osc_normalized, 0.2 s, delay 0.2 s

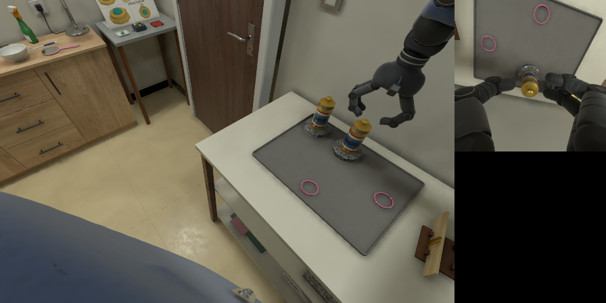R 794 39 246, 0 4 -100, 1 100 4, 50, tips 0 -37 160, 15 35 162, -15 35 161. Camera 117 46 703, 49 41 -77, 64 -77 0

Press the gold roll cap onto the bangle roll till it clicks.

done
